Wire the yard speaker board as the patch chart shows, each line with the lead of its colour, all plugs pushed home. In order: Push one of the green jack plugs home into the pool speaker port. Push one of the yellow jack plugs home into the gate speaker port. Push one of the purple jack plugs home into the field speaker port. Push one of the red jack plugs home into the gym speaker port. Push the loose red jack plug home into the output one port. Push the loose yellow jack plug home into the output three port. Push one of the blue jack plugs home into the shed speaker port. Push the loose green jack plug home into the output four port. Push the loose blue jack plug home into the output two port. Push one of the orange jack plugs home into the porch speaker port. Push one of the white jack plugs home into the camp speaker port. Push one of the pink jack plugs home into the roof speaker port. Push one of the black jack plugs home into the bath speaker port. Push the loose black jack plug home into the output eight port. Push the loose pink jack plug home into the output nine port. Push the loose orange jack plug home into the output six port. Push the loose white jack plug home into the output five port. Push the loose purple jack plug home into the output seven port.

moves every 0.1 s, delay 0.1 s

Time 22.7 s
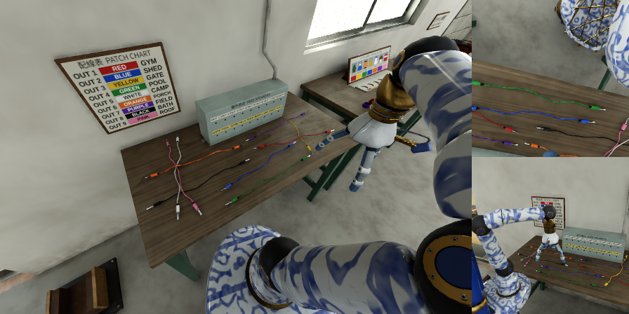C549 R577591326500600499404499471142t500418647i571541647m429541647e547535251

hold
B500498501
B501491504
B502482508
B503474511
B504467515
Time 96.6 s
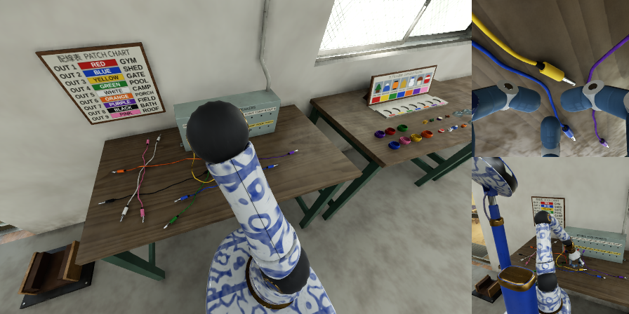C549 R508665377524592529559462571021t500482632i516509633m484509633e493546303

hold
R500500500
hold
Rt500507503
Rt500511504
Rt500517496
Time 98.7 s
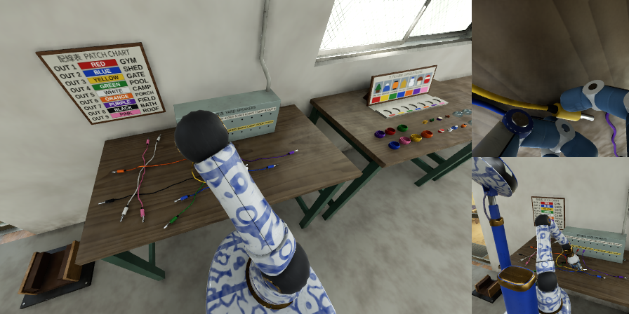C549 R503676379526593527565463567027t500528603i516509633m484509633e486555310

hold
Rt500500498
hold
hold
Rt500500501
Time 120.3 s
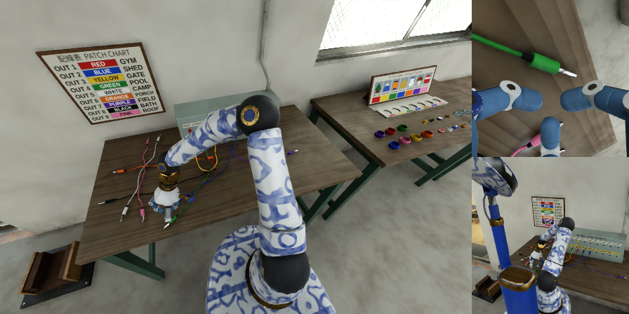C549 R434666320476593471441463429016t500489637i516509633m484509633e514558331

Rt500521487
Rt500520485
Rt500518483
Rt500516482
Rt500514483
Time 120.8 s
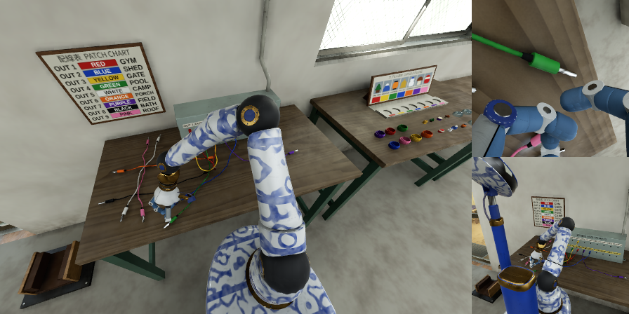C549 R434666320476593471441463429022t500519612i516509633m484509633e514558331

hold
hold
R506504502500499500500t500501498
R513509504500497500500
R517511505500497500500
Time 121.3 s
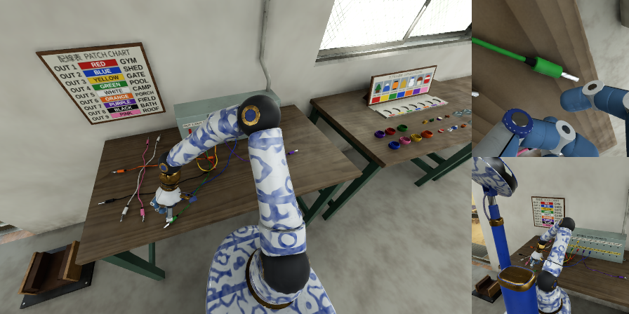C549 R437668321477593471442463427027t500528601i516509633m484509633e515559332

R517512505501497500500t500500501
R513514503501497500500
R508514502
R504513501
R502511501t500500498
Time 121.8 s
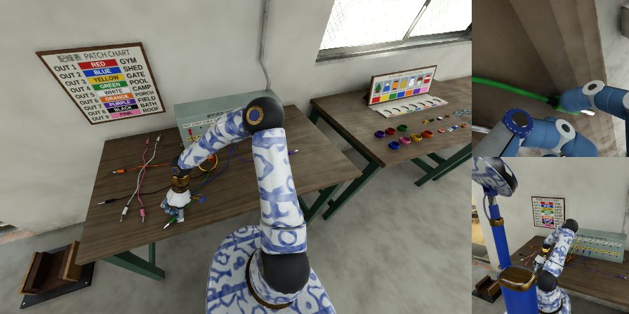C549 R443675322478593470445463425027t500528603i516509633m484509633e517562335

R500506500
R500502500
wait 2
Rt500500501i493496502m507496502
Ri491495499m508495501
Rt500500502i489494495m511494496
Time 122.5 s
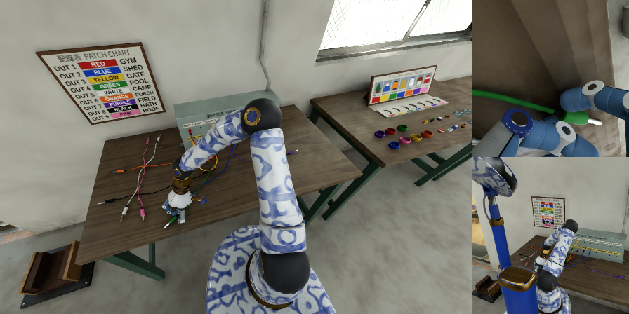C549 R443677322478593471445463425024t500528601i513508634m486508634e517563336

Ri488492490m513493490
Ri488492489m513493489
Rt500500498i487494488m513494488
Ri486497489m514497488
Rm515499489
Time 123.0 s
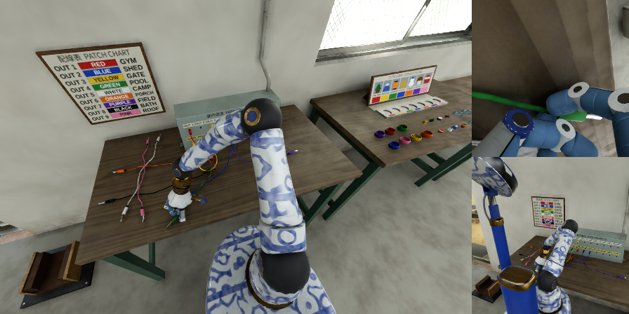C549 R443677322478593471445463425014t500528602i508500629m492500630e517563336

Ri487499491
hold
Rt500500501
hold
R500498500
R500490500
R501480500
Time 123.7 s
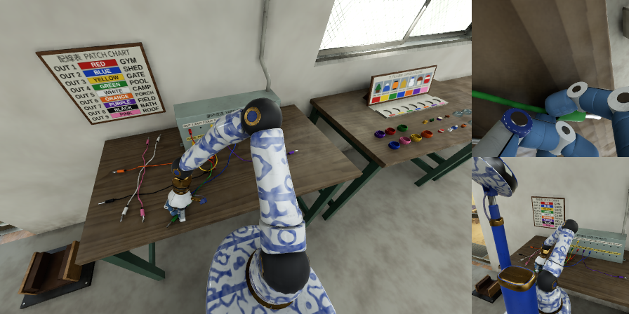C549 R443675322478593471445463425014t500528601i509499629m492500629e517562335

R507473504500505500500
R513472510499511500500
R521478516499518500500
R526486520500524500500
R529490522500526500500
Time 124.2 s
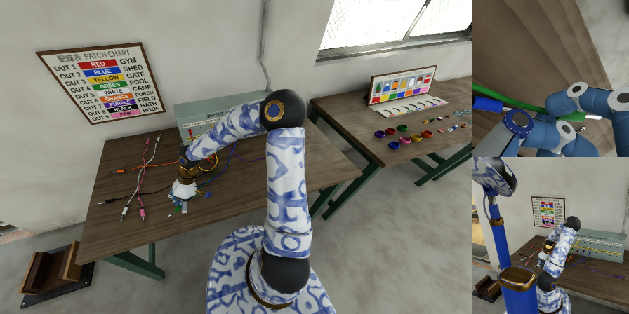C549 R451663329471593477427463442014t500528601i509499629m492500629e529551326

R529491522499526500500
R529490523499526500500
R528490523500526500500
R528491522500525500500
R528490522500525500500
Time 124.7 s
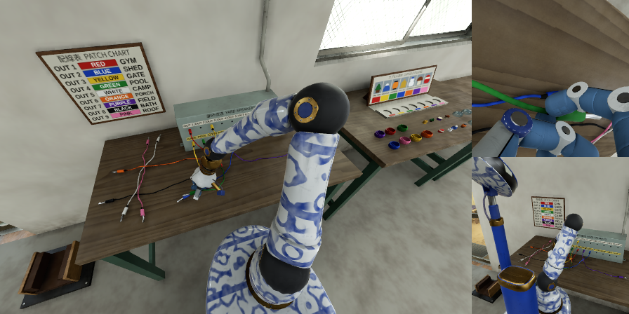C549 R466657342463593493409462484014t500528601i509499629m492500629e539543314

R528490523500526500500
R527490523500526500500
R525489526500526500500
R523487530500526501500
R520485535500526501500
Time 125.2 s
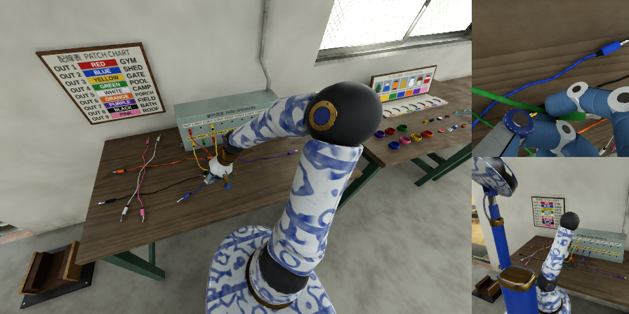C549 R480651357463592511413462530014t500528601i509499629m492500629e540538303

R518485539500526501500
R513483542500526502500
R510482545501525503500
R507482548501523502500
R504484548501522502500
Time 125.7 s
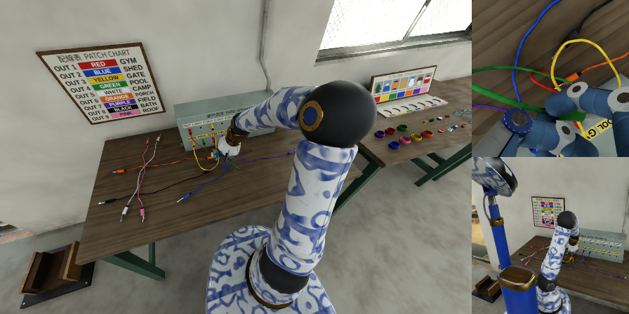C549 R488643381470591527438460567014t500528602i508499629m492500629e536538304

R505489545501523500500
R507495541501524498500
R504503537500520497500
R501510533499514496500
R498512526
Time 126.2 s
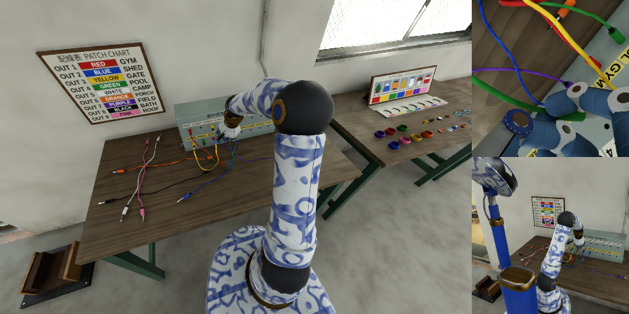C549 R491642403485593534466462586014t500528601i508499629m492500629e527544315

R496510519500502499500
R497505510
hold
R499500500
R500500500501500500500
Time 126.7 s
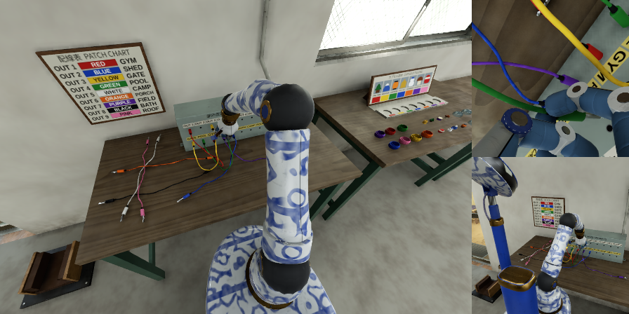C549 R489645409486593534467463587014t500528601i509499629m492500629e525547320

R500500500
hold
R500499500
R498497504500502500500
R497495508501505500500
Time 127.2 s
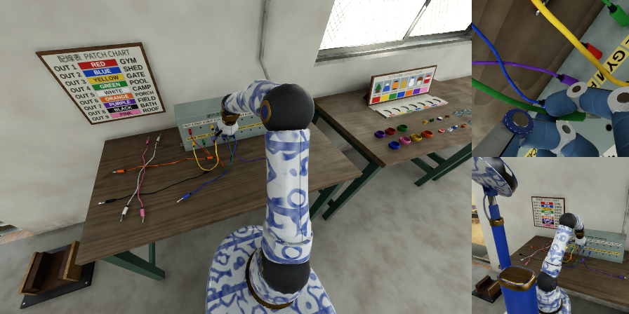C549 R489644409486593535468462587014t500528601i509499629m492500629e524547320

R496495510501507500500
R497496510501506500500
R499500510
R501503509
R501503508
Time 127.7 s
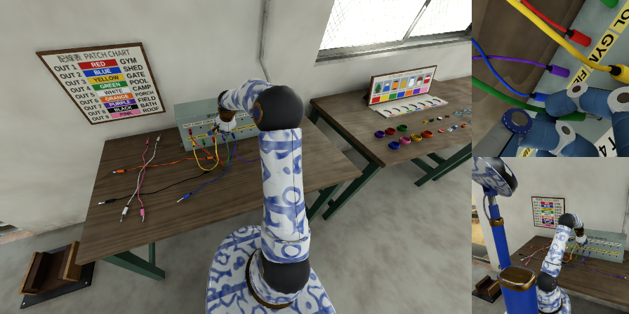C549 R488643415489592537475461589014t500528601i509499629m492500629e522549323

R500502506
R499500505
R498498504
hold
R499499501
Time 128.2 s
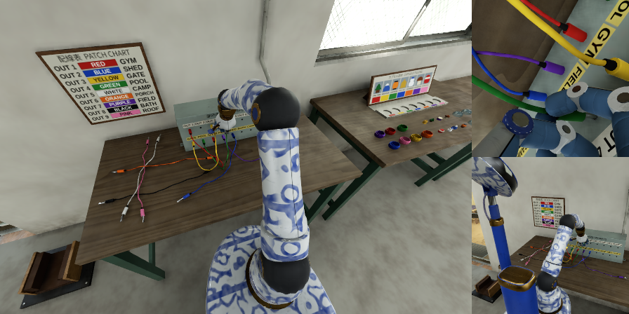C549 R488644417489592537475461589014t500528601i508499629m492500629e521551325

hold
hold
R498500506503500501500
R496500513506500502500
R494500517508500502500
R494501518508499502500
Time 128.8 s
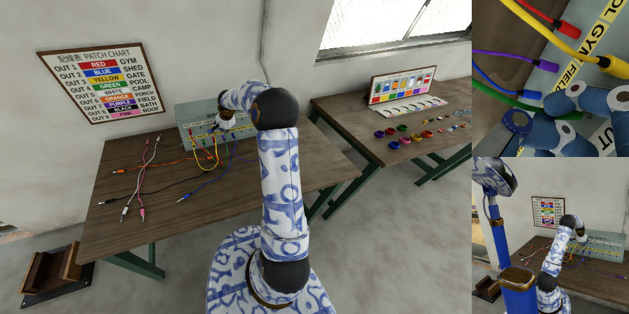C549 R487643420488590541475457587014t500528601i509498628m492498628e521551325

R493500519509499502500t500500499
R493500520508499502500
R495500513
R496500510502500501500
Rt500500501i489507497m509506498
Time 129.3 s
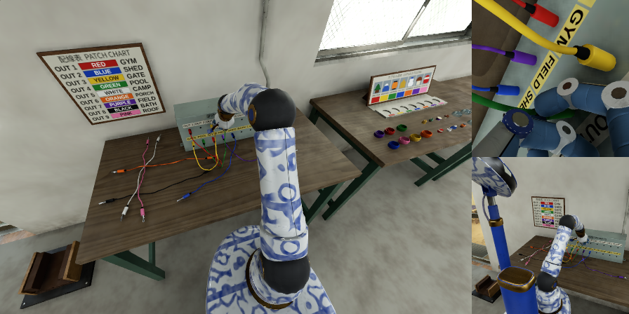C549 R485643426485584552476446581020t500528600i509490623m492491624e519552327

Ri492505498m509506498
Rt500489515i499511510m502512509
R498501504t500462530i506518512m495519512
R500501499t500458528i512524513m490525513
R500503498t500465519i513526510m488527510
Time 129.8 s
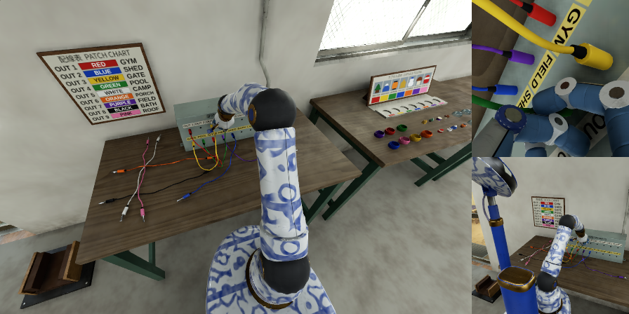C549 R485642426485584553476445580012t500514616i511492629m488492628e520551325

R501506497t500470516i506517504m492527507
R504497494t500473512i500502498m499505499
R504486492499499499500t500474512i496496497m503495497
R498480483499491499500t500479508m505492497
R490478472499482499500t500489504i498497499m503495498
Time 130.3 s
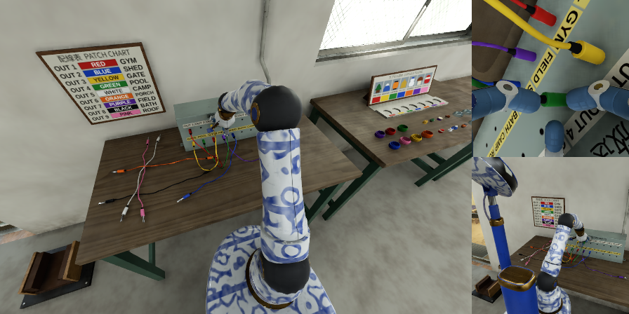C549 R485637421484584551474446580030t500473635i517511633m482513634e523547319

R484487465498475499500t500507498
R479498463497471498500t500513496
R478504463497469498500t500513497e526500500
R477505462497469498500t500507498e525503503
R477507461497469498500
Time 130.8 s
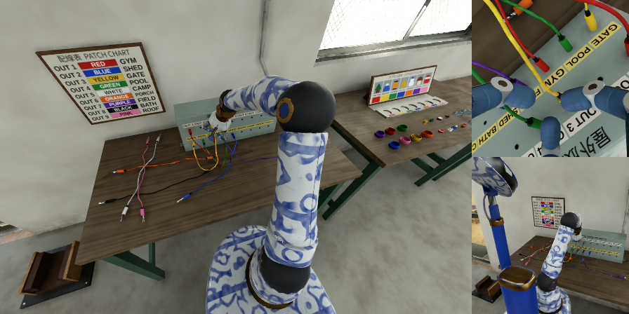C549 R475634402465587535437450559022t500480633i516509633m484509633e535544316

R476509461497468497500
R476510462498468497500
R477512462498468497500
R477514462498469497500
R476515462499469497500
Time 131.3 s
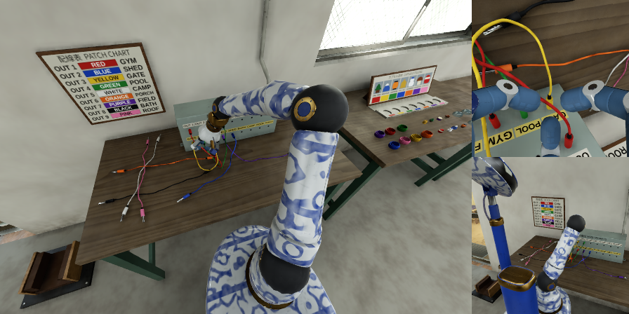C549 R462639380456590509412455515021t500482633i516509633m484509633e540549321

R475518462499469497500
R476521462499470497500
R476523462500470497500
R476525462501470497500
R478529466501472497500
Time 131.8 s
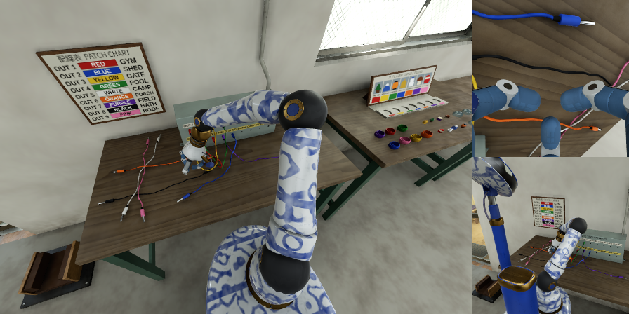C549 R450649360462592487414460468021t500482633i516509633m484509633e535555329

R482532472501477498500
R489530483500486499500
R496524493500495500500
R499514498500499500500
hold
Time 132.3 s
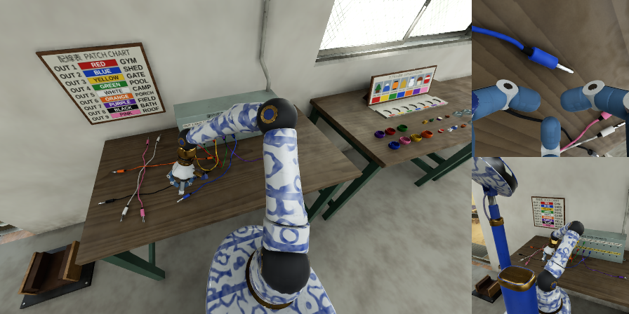C549 R442665347471593476429462440021t500482633i516509633m484509633e526565338

hold
hold
hold
Rt500507503
Rt500512504
Rt500517496
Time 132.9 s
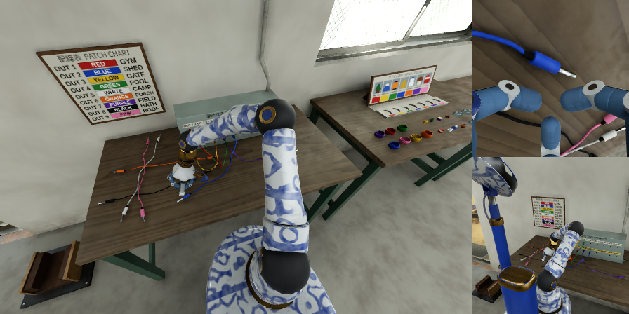C549 R442666347472593476429463440019t500485634i516509633m484509633e525565338

Rt500521487
Rt500521486
Rt500519484
Rt500517483
Rt500515482
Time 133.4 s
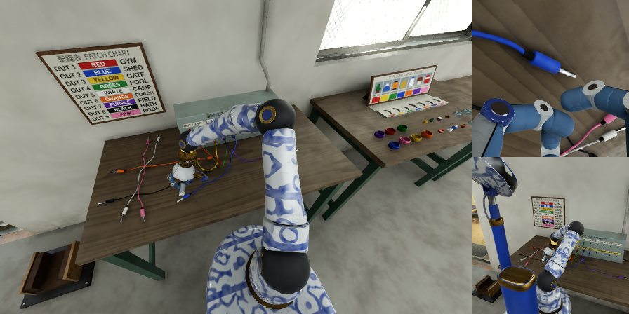C549 R442666347472593476429463440020t500517616i516509633m484509633e525565338

Rt500511486
hold
hold
R507504500
R514508501
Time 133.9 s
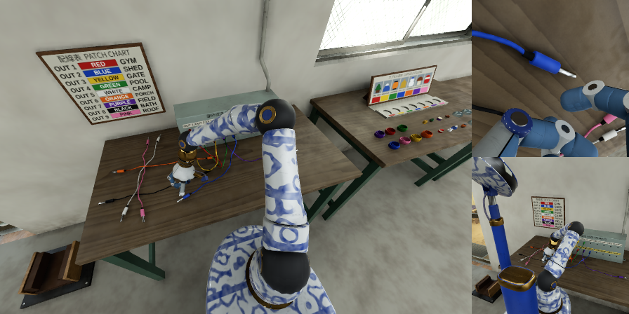C549 R444666347472593476429463440027t500528602i516509633m484509633e526565338

R518510501t500500501
R518512501500499500500
R514514501
R509514501
R505513500t500500498
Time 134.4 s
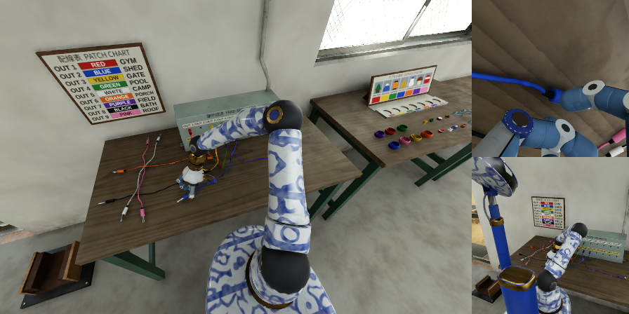C549 R451673348472593476430463439027t500528603i516509633m484509633e531567340

R502511500t500500497
R500507500
Rt500500499
hold
Rt500500501
Rt500500502i493495502m507496502
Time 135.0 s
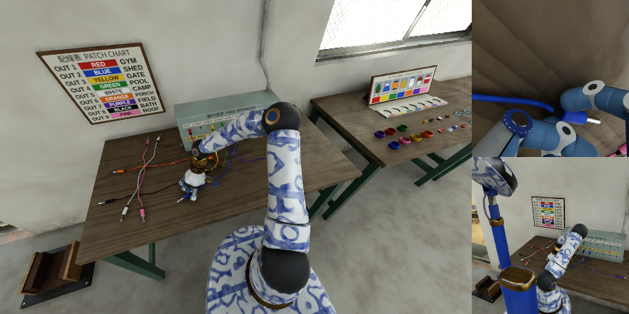C549 R452677348472593476430463439027t500528600i516509633m484509633e530568341

Rt500500502i492495500m508495501
Ri489494495m511494496
Ri487493490m512493492
Rt500500499i487493489m513493489
Rt500500498i487495489m513494489
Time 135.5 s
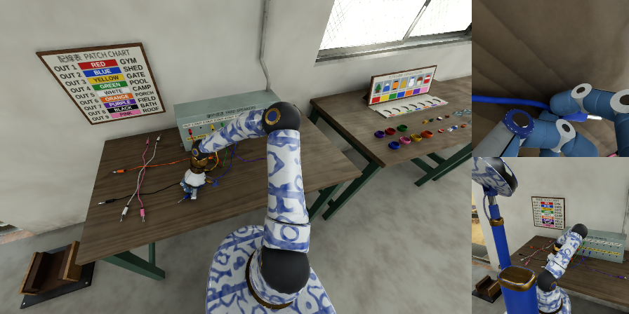C549 R452676348472593476430463439015t500528602i509502631m491502632e530568341

Ri486497489m514497489
Ri486499490
Ri487500491
Rt500500501
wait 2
R500489500
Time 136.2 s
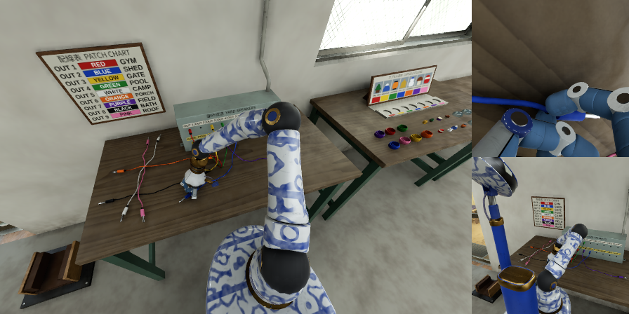C549 R452676348472593476430463439014t500528601i508500630m492500630e530568341

R501478501500501500500
R503470507500506501500
R504467513499512502500
R506471520498519504500
R507477525497524505500
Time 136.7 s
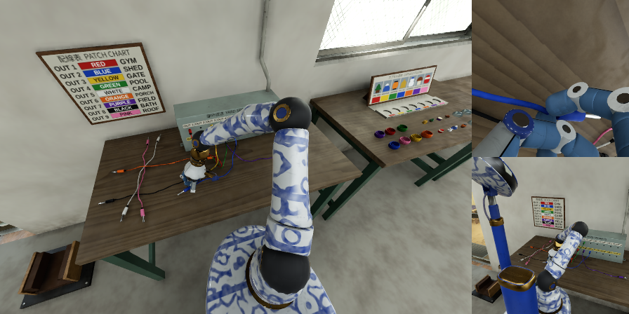C549 R453663352467592479423461449014t500528601i508500630m492500630e536560334

R507481527498526505500
R507482527499526504500
R508482525499526504500
R508483524500526504500
R507484523500527503500
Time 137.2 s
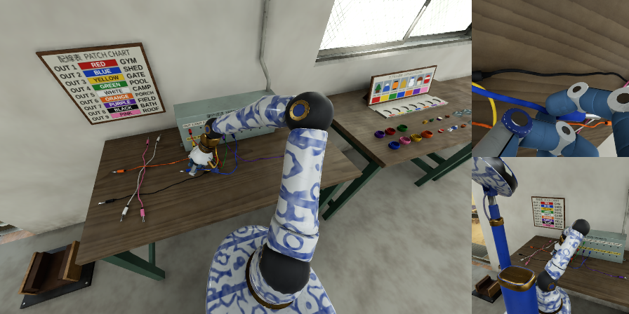C549 R456652367453588497412453492014t500528601i508500630m492500630e541553326

R506485522500527502500
R506486521501527501500
R506487520501527500500
R506489519500527499500
R506490518499527498500
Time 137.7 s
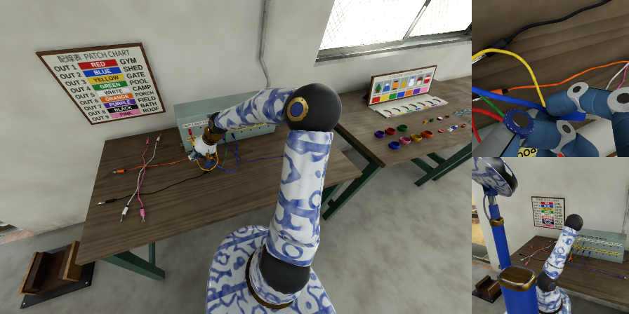C549 R460645380457588521420452537014t500528601i508500630m492500630e532544316

R505492516498528498500
R505494515498528497500
R505495514497528497500
R505496515496528497500
R503499520496525498500
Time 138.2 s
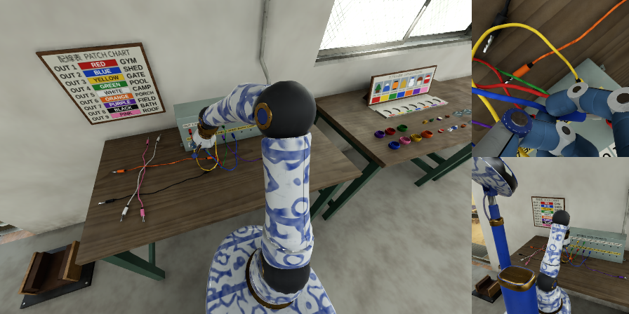C549 R464642389476591534448459575014t500528601i508500630m492500630e517542310

R499504525497520498500
R496507524498512499500
R495507520
R498504511
R499502504
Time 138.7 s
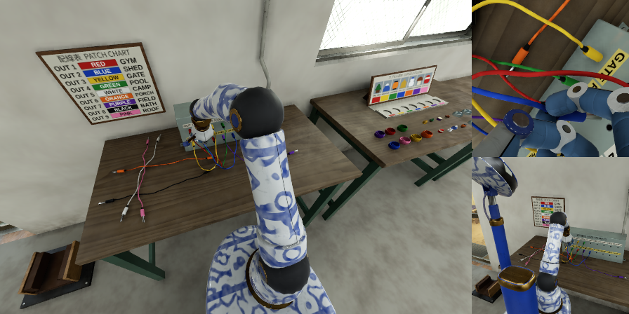C549 R463645400487593534467463587014t500528601i508500630m492500630e510548318

R500500500
hold
R500499501500501500500
R499497504500503499500
R498496507500505499500
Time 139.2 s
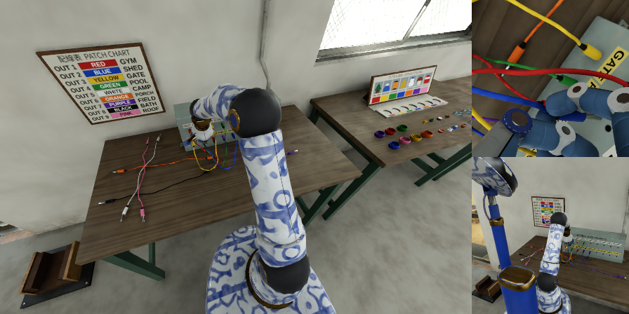C549 R463645401487593535468463587014t500528601i508500630m492500630e509548318

R497496508500507500500
R498495509500507500500
R500498509
R501503509
R501504508
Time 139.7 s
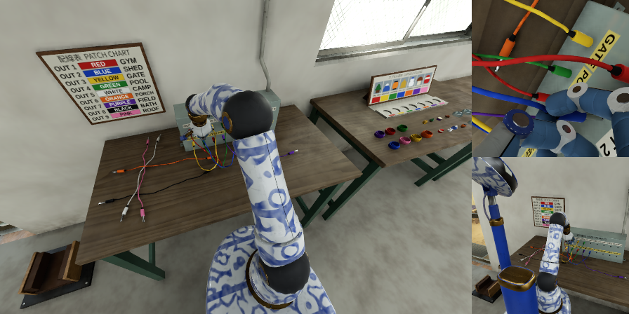C549 R462643406491593535476464590014t500528601i508500630m492500630e507551321

R500502506500500500500
R499500505
R498499505
R498498503
hold
